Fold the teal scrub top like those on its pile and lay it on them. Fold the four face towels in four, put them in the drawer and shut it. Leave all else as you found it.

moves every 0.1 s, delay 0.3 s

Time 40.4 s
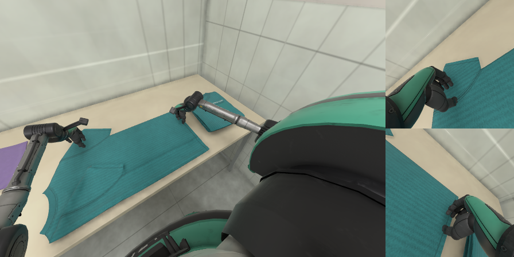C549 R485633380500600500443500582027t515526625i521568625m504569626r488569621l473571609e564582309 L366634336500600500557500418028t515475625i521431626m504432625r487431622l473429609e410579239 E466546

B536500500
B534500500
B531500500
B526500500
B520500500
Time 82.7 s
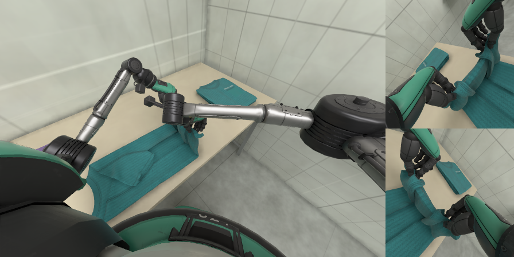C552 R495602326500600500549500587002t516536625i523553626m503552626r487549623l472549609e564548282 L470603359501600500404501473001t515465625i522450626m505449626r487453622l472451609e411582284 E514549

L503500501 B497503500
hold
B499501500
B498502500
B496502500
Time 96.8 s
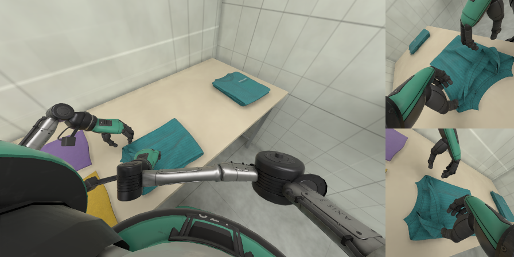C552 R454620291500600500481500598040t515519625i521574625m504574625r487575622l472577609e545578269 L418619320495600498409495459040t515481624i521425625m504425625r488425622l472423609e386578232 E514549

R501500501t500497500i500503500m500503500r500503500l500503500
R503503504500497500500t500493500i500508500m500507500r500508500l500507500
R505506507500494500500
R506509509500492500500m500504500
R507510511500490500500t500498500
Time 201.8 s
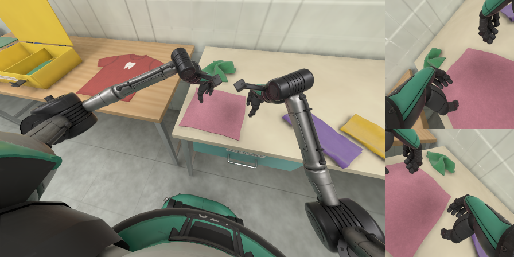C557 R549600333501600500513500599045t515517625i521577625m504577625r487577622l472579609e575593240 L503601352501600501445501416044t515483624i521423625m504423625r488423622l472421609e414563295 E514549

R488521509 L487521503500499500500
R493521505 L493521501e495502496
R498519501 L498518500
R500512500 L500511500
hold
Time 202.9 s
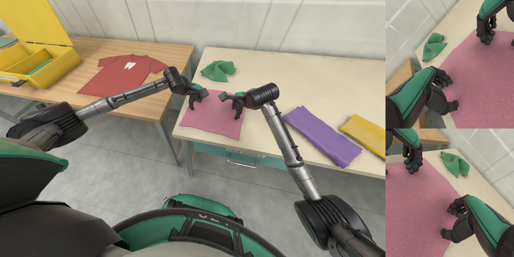C557 R543613339500600501509499600045t515517625i521576625m504577625r487577622l472578609e571594240 L497613354501600501448501414044t515483624i521424625m504424625r488423622l472422609e409565292 E514549

Rt500505500i500495500m500496500r500495500l500495500 Lt501496500i500505500m500504500r500505500l500505500
Rt500505500i500495500m500496500r500495500l500495500 Lt501496500i500505500m500504500r500505500l500505500
Rt500505500i500494500m500496501r500495500l500495500 Lt501495500i500506500m500505500r500505500l500505500
Rt500506500i500494500m500496501r500495500l500495500 Li500506500r500505500l500505500
Rt500506500i500494500m500495500r500494500l500495500 Lt500495500i500506500m500504500r500505500l500505500
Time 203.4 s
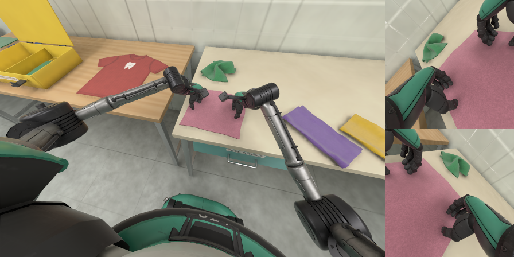C557 R543613339500600501509499600032t515523625i521569626m504571625r488569622l472571609e571594240 L497613354501600501448501414034t514480624i521430626m504430625r488431622l473429609e409565292 E514549

R501502500499500500500t500506500i500493500m500494500r500494500l500495500 Lt500495500i500507499m500504500r500505500l500505500
Rt500506500i500493500m500494500r500494500l500495500 Lt500494500i500507500m500504501r500505500l500505500
Rt500506500i500493500m500495500r500494500l500495500 Lt500494500i500506500m500504501r500505500l500505500
Rt500507499i500492499m500494499r500494500l500495500 Lt501494500i500506500m500505500r500505500l500505500
Rt500507499i500491499m500494499r500494500l500495500 Lt501494500i500508499m500506500r500505500l500505500
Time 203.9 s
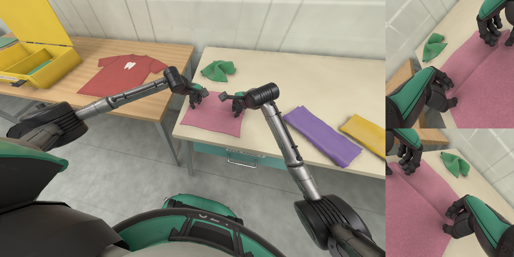C557 R543613339500600500509500600015t515531625i521560626m504562626r487559622l472562609e571594241 L497613354501600501448501415021t514474625i521439626m504438625r488440622l472438609e409565292 E514549

Rt500507500i500491499m500494500r500494500l500495500 Lt500494500i500508499m500505500r500505500l500505500
Rt500502500i499497499m500495500r500494500l501494500 Lt500493500i499507499m500505500r500505500l500505500
Rt500502499m500494500r500495499l501494500 Lt500493500i499507499m500505500r500505500l500505500
Ri499499499m500493499 Lt500497499i500507499m500506500r500505500l501505500
Ri500500499m500493499 Lm500506499
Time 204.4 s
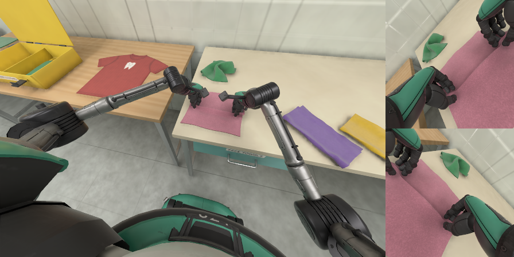C557 R543612339500600501509499600006t515535626i522554627m504556626r487551622l472554609e571594241 L497613354501600501448501415008t515468625i522446626m504444626r488447622l472446609e409565292 E514549

Rt501512497i500493498m500497498 Lt501486496i499506498m500503498
Rt502525491i499486495m501494496 Lt502472491i498510496m500504497
Rt504537483i498480491m501491494 Lt504461483i498517492m501507495
Rt505540481i497479490m501489494 Lt505460480i498519490m501509495
Lt505461481
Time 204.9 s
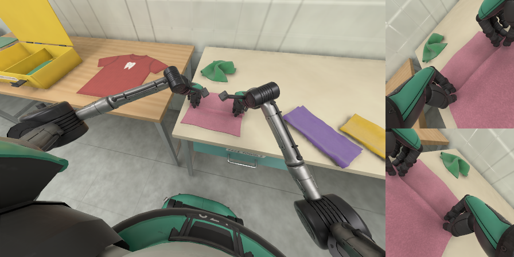C557 R543612339500600501509499600004t515533625i521551626m504552626r487547621l473549609e571594241 L497613354501600501448501415002t515467625i521451625m504448625r488453622l473451609e409565292 E514549

hold
Ri496478489
Li498520490
R501503500 L499504500
R501496500 L499497500
R501488500500500500500 L499489501
R501481500501500500500 L499482501501500500500
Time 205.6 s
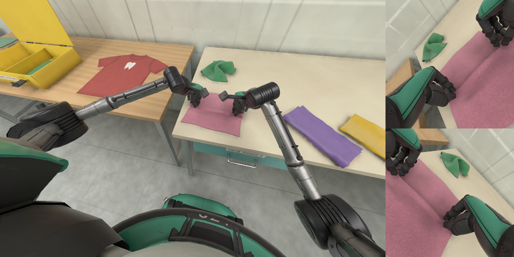C557 R543612339500600500509500600001t516536625i522551626m505552626r487547621l473549609e571594241 L497613354501600501448501415000t515463625i521449626m505447625r488453622l473451609e409565292 E514549

R501477499 L500477499
R501476499501500500500 L500476499501500500500
R501476499502500499500 L500476500501500499500
R502474500502500499500 L501474500502500499500
R503472499503500500500 L502472500503500499500
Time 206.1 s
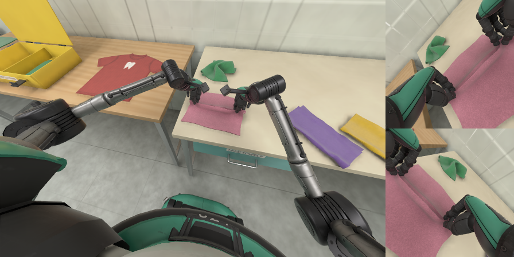C557 R543603338500600502509498600001t516536625i523551626m505552626r487547621l473549609e571592243 L497604354501600502448502415000t515463625i521449626m505447625r488453622l473451609e408562292 E514549

R505470498504501500500 L504471500503501498500
R507470498504502499500 L507470500503502498500
R509473498504502499500 L509473501504502498500
R512478498504502500500 L512478502504502497500
R515483498505503500500 L516483503504503497500e508495506
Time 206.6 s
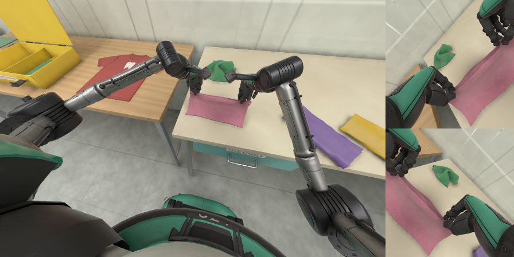C557 R545588338501600508511492599000t516536625i523551626m505552626r487547621l473549609e572590247 L499588354504600507447508416000t515462625i521449626m505447625r488453622l473451609e408558294 E514549

R518487498504504499500 L520487505504504498500
R522490499504506499500 L525489508504506498500
R526492499504507499500 L530492510503507497500
R530492499504508499500 L535492512503508497500
R532493498504509499500t504537481 L539493513503509497500
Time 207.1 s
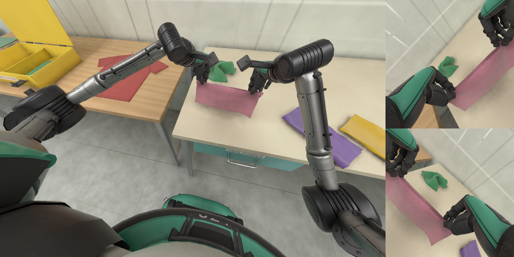C557 R553579337503599515516484597000t516537625i523552626m505552626r487547621l473549609e576589246 L507580356509599513443516419000t515462625i521449626m505446625r488453622l473451609e414557298 E514549

R533494497504511499500e513499492 L541493513504510497500
R534495496504511498500 L543494511504511496500
R532497495504511498500 L542496510503511496500
R530498493504511498500 L541498508503511496500
R529499491503511498500 L540499506503511496500e531495504
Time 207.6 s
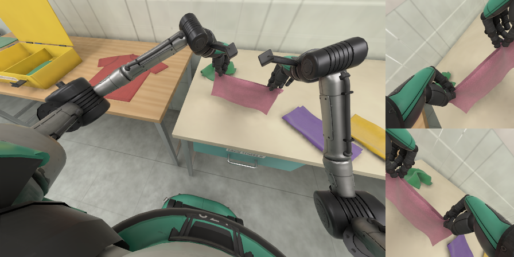C557 R569575336508597522532476592000t515537625i523551626m505552626r487547621l473549609e582588242 L528576363516597516431523431000t516462625i521448626m505447625r488453622l473451609e431556303 E514549

R528500490503511498500 L540500504503511496500e531494503
R527501489503511498500 L541500504503512496500
R527501488503512498500 L542501503503512497500i498522490
R526501488503512498500 L541500502503511496500
R525502488503511498500 L540501501502511496500
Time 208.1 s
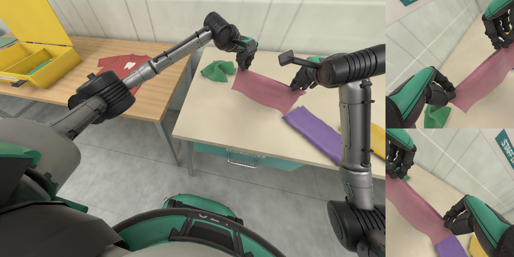C557 R586574332516595526549469581000t514537625i523551626m505553626r487547621l473549609e586590235 L550575366526595516420530448000t516462625i521448626m505447625r488453622l473451609e449554305 E514549

R525504486503510497500 L539503497502511496500
R524506483503509497500 L537505492502509495500e535489492
R517511480502507497500 L527510488502506495500e517495495
R507515480502505497500 L513514485502504496500e499506499
R492519482502503497500 L495521484501502496500e478518503
